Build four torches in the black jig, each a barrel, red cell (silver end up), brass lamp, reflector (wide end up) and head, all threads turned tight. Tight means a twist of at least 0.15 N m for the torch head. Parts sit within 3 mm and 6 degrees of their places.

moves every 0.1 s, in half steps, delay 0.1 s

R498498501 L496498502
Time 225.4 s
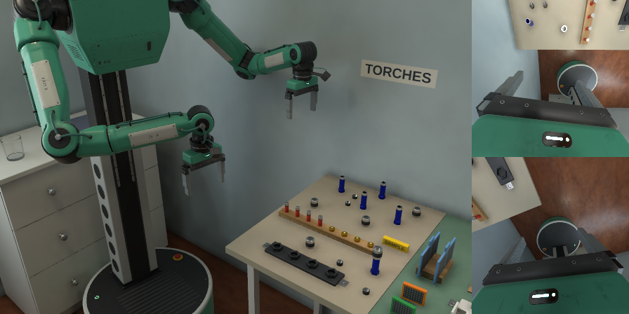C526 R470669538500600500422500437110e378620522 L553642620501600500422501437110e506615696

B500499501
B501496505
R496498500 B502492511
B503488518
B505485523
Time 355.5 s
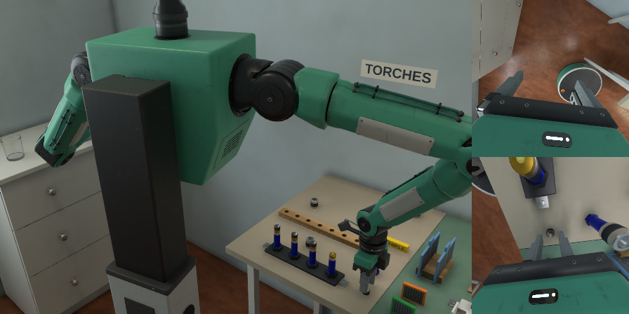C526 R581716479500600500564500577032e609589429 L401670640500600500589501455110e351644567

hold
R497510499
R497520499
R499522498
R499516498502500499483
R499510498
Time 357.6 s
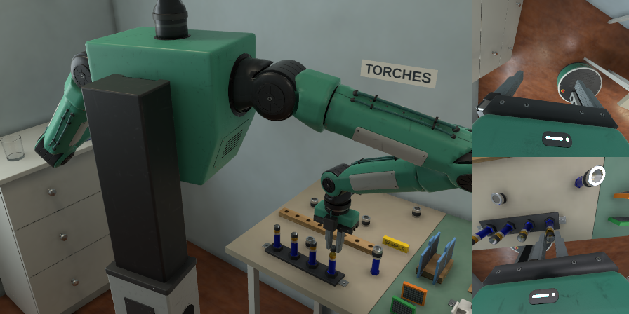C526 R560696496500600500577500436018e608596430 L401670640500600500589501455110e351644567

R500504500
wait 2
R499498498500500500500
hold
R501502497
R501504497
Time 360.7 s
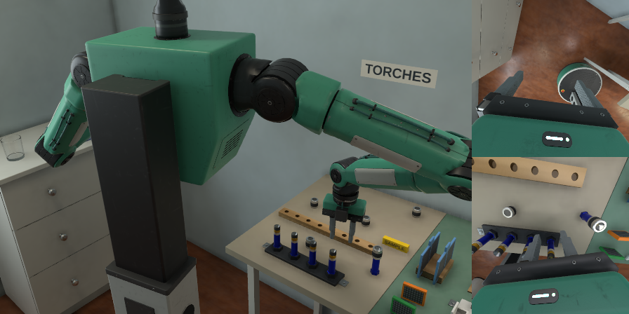C526 R571698514499600500594500467041e608607438 L401670640500600500589501455110e351644567

R555516585502462499500
R555516585500462500500
R555516585499460498500
R555516585501460497500
R554518583502462499500
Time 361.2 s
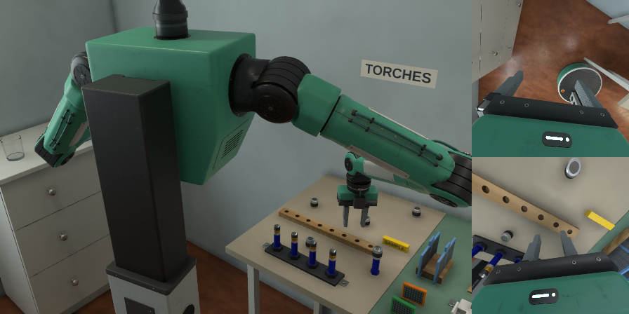C526 R585703534499600499600501498041e607616450 L401670640500600500589501455110e351644567

R554518582502462499500
R551518576502460499500
R543518567501462497500
R530516546501468497500
R517514525500476500500
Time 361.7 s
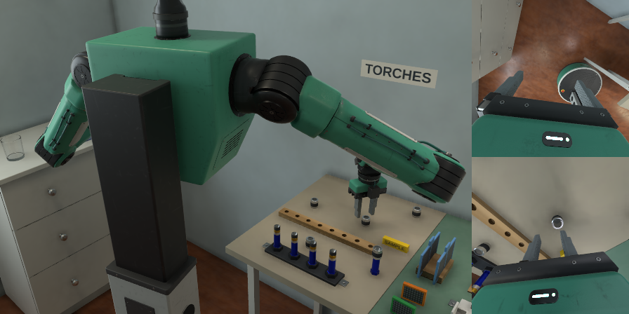C526 R598708555500600500595500532041e606624467 L401670640500600500589501455110e351644566

R508510510500486500500
R501506502
R499502498
hold
hold
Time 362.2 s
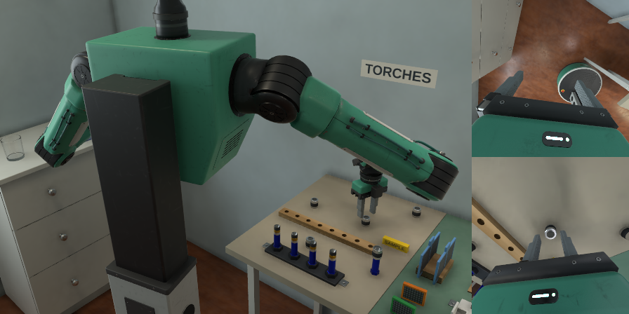C526 R601711559500600500590500543041e605625471 L401670640500600500589501455110e351644566

R499502498
R499516498
R499532498
R499538498
R501532497502500499480
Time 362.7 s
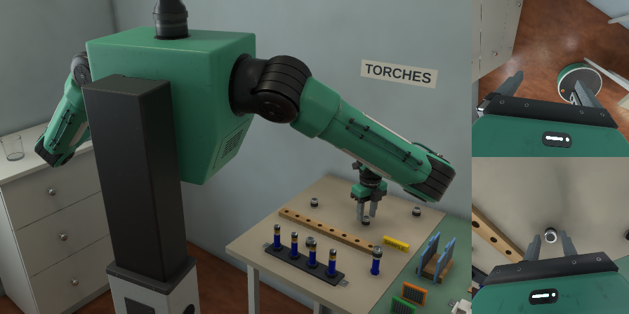C526 R601715559500600500590500543041e604627472 L401670640500600500589501455110e351644566

R499518498
hold
hold
hold
hold
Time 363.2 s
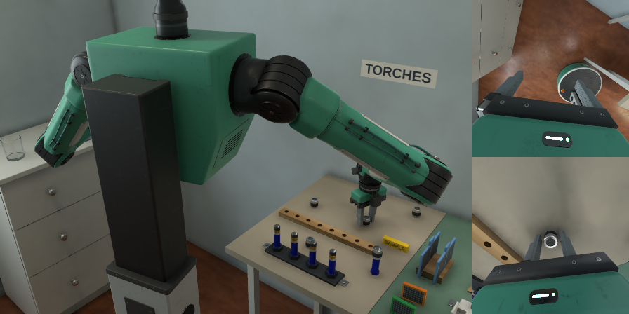C526 R601719559500600500590500543027e603629472 L401670640500600500589501455110e351644566

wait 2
R499496498500496500500e505494507
R489486494500474500500
R476472488500446500500
R447464477500420500500
R421462466500402500500
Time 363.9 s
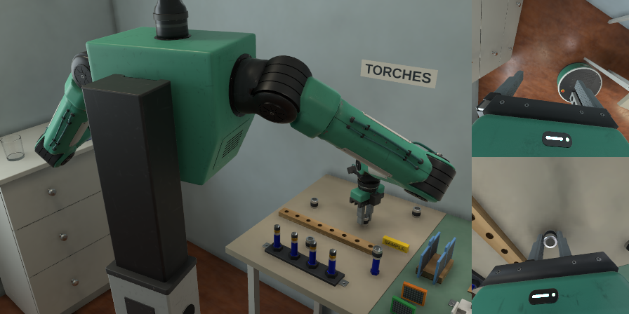C526 R597715557500600500576500565027e606625470 L401670640500600500589501455110e351644566

R402462458500392500500
R398464458500390500500
R398466458500392500500
R398466458498392501500
R398466458500390500500
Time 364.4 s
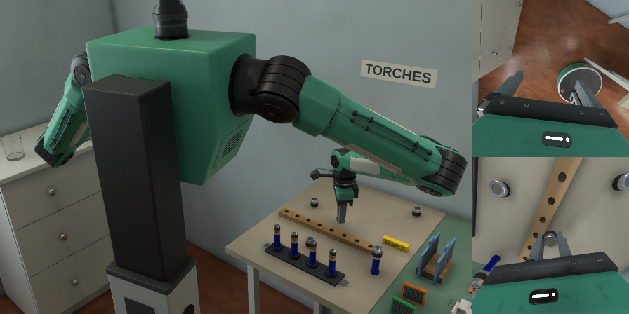C526 R572706547500600500489500599027e608620467 L401670640500600500589501455110e351644566

R398466458500390500500
R399466455500390500500
R400466457500392500500e501498534
R400466457498392501500
R401466459498392501500
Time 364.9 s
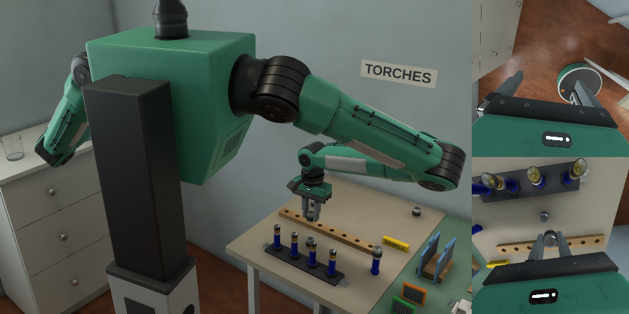C526 R546697536500600500411500545027e609619474 L401670640500600500589501455110e351644567

R405470459500392500500
R413478463500394500500
R436490472500408500500
R465502484500430500500
R485508491498460501500
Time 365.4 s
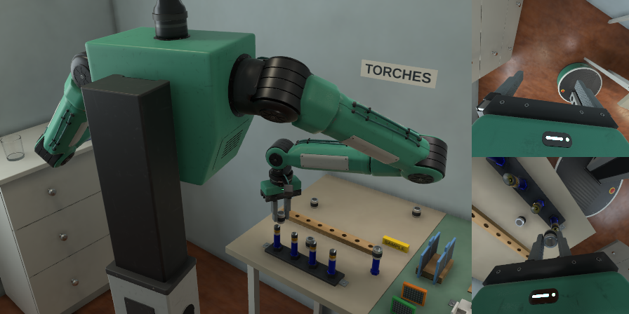C526 R525692528501600500410501457027e606622487 L401670640500600500589501455110e351644567

R496508495
R499504498
hold
hold
hold
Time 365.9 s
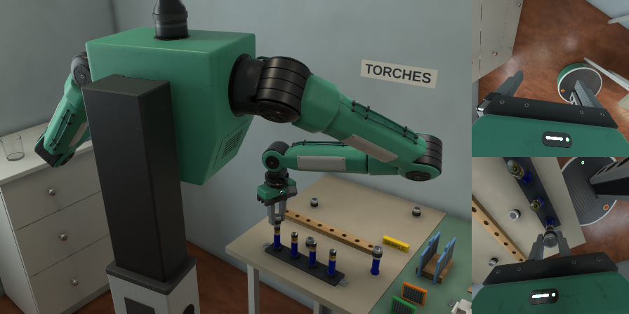C526 R523694528500600499415500447027e605622488 L401670640500600500589501455110e351644566

hold
hold
R503500497
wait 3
R501500497
R501502497
R501506497
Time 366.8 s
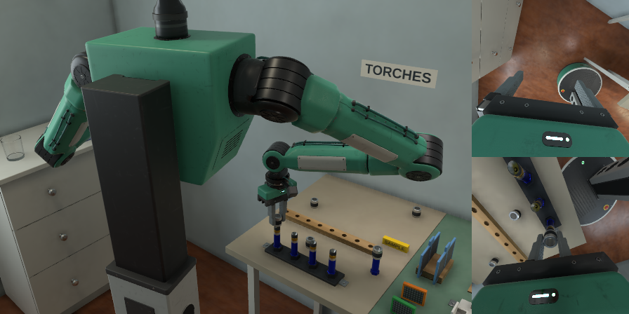C526 R524694527500600499415500447027e606622488 L401670640500600500589501455110e351644567

R501506497
R501506497
R501508497
R499510498
R499508498
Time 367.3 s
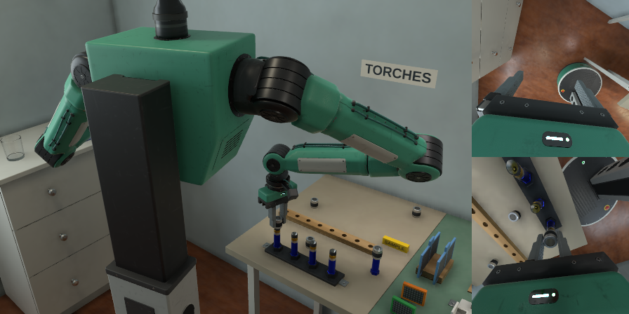C526 R524696527500600499415500447027e605623487 L401670640500600500589501455110e351644567

R499508498
R501510497
R501510497
R502508499
R499506498
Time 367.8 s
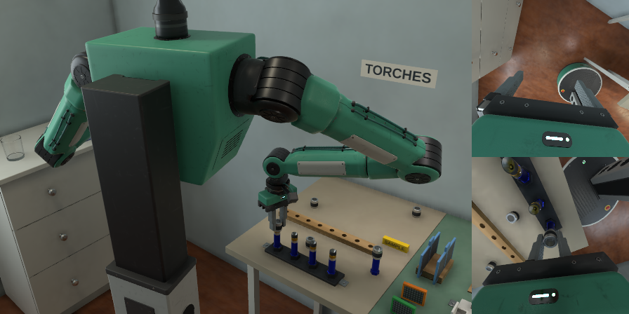C526 R524699527500600499415500447027e605624487 L401670640500600500589501455110e351644567

R499506498
R499506498
R499506498
R501498497
hold
